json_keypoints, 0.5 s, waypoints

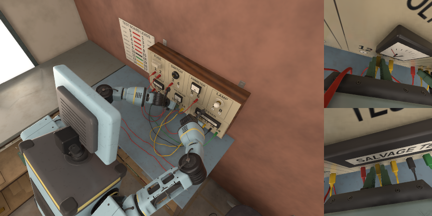R 729 -173 104, 65 0 -76, 0 -100 0, 16. L 731 15 104, 65 -21 -73, -1 -97 26, 13. Base. Camera 113 -419 1099, 44 40 -81, 68 -74 0
{"right": {"points": [650.3, -173.2, 195.1, 728.8, -155.3, 104.4, 728.8, -191.0, 104.4]}, "left": {"points": [653.7, 39.9, 192.0, 731.3, -0.5, 108.2, 731.7, 31.0, 99.8]}, "base": [0.0, 0.0, 0.000]}

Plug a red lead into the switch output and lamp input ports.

{"right": {"points": [646.6, -173.6, 195.1, 725.9, -150.5, 105.3, 726.2, -195.3, 105.1]}, "left": {"points": [651.0, 41.1, 191.9, 730.0, -5.4, 111.3, 730.8, 37.9, 99.6]}}
